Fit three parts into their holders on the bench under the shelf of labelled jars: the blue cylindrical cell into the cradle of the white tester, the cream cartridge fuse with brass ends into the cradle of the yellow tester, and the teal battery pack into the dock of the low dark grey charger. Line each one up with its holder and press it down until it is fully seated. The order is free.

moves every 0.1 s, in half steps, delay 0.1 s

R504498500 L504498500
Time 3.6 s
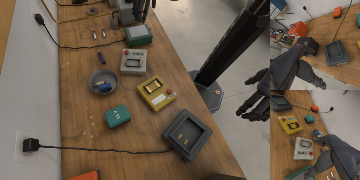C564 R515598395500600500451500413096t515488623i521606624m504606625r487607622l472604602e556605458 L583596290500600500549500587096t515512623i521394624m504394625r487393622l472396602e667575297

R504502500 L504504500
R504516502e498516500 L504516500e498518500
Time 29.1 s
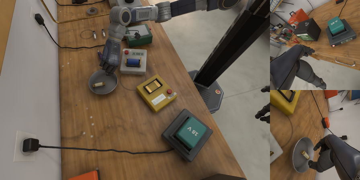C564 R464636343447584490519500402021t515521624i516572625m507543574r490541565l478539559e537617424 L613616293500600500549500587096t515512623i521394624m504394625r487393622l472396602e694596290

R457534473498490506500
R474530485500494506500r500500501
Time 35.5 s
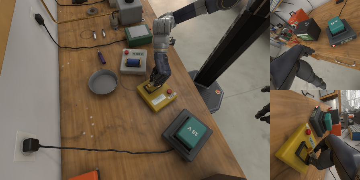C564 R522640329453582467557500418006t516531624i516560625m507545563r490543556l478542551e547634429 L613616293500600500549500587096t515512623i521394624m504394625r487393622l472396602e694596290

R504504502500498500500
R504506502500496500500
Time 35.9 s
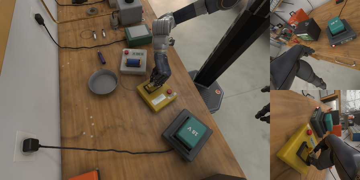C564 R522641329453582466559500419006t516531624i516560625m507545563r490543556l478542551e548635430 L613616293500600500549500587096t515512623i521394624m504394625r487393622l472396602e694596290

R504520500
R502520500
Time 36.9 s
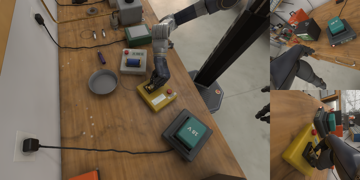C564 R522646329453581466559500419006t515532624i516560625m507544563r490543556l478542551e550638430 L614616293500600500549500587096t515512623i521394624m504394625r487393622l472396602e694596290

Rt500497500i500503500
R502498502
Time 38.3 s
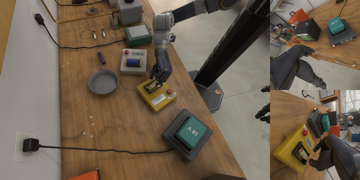C564 R522636329454582466559500419013t515527624i515567625m506542571r490540565l479538557e545632429 L613616293500600500549500587096t515512623i521394624m504394625r487393622l472396602e694596290

R508488506502500498500t500487500i500513500m500501502
R512474514504500496500t500483500i500517500l500501501
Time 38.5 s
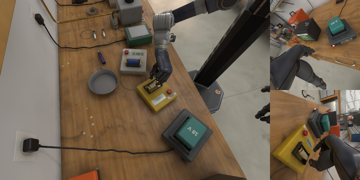C564 R522636330454582466559500419016t515525624i515569625m506542572r490540566l479538559e545632429 L613616293500600500549500587096t515512623i521394624m504394625r487393622l472396602e694596290

R517454527506500492500
R523440537508500488500m500501501
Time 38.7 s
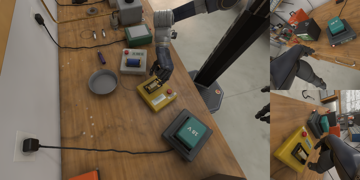C564 R524632332456584468559500419033t515514624i515581625m507543573r490540566l479539559e544630429 L613616293500600500549500587096t515512623i521394624m504394625r487393622l472396602e694596290

R525434539510500486500
R525438537510500486500e476450505
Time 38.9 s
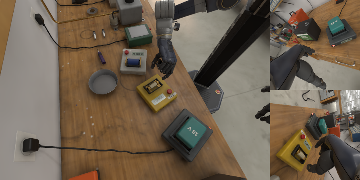C564 R526625336460587471559500419039t515510624i515584625m507543574r490540566l479539559e542626430 L613616293500600500549500587096t515512623i521394624m504394625r487393622l472396602e694596290

R521452529508500490500
R513466520506500492500
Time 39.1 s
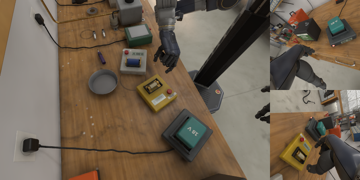C564 R529619340464589474559500419040t515509624i515584625m507544574r490540566l479539559e539621430 L613616293500600500549500587096t515512623i521394624m504394625r487393622l472396602e694596290

R508482510
R504494504
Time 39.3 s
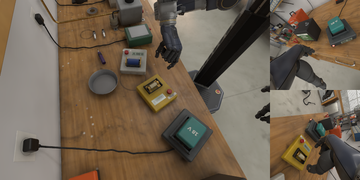C564 R530616342466591475559500419040t515509624i515584625m506544574r490540566l479539559e538618431 L613616293500600500549500587096t515512623i521394624m504394625r487393622l472396602e694596290

hold
hold
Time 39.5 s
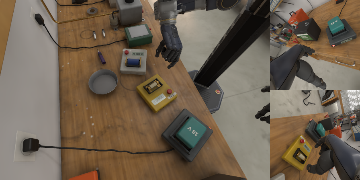C564 R530616342466591476559500419040t515509624i515584625m506544574r490540566l479539559e538617431 L613616293500600500549500587096t515512623i521394624m504394625r487393622l472396602e694596290

hold
hold
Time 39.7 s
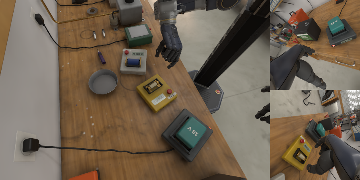C564 R530616342466591476559500419040t515509624i515584625m506544574r490540566l479539559e538617431 L613616293500600500549500587096t515512623i521394624m504394625r487393622l472396602e694596290

hold
hold
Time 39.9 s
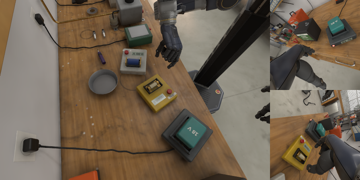C564 R530616342466591476559500419040t515509624i515584625m506544574r490540566l479539559e538617431 L613616293500600500549500587096t515512623i521394624m504394625r487393622l472396602e694596290

hold
hold
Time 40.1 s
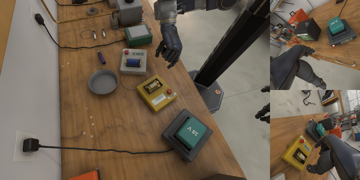C564 R530616342466591476559500419040t515509624i515584625m506544574r490540566l479539559e538617431 L613616293500600500549500587096t515512623i521394624m504394625r487393622l472396602e694596290

hold
hold
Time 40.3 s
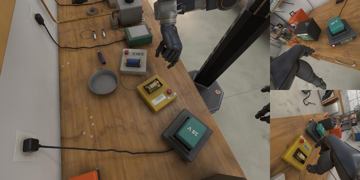C564 R530616342466591476559500419040t515509624i515584625m506544574r490540566l479539559e538617431 L613616293500600500549500587096t515512623i521394624m504394625r487393622l472396602e694596290

hold
hold
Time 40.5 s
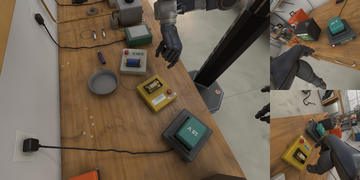C564 R530616342466591476559500419040t515509624i515584625m506544574r490540566l479539559e538617431 L613616293500600500549500587096t515512623i521394624m504394625r487393622l472396602e694596290

hold
hold
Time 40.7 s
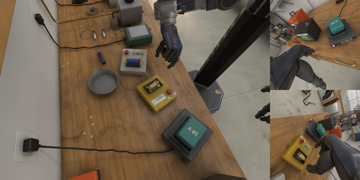C564 R530616342466591476559500419040t515509624i515584625m506544574r490540566l479539559e538617431 L613616293500600500549500587096t515512623i521394624m504394625r487393622l472396602e694596290

done
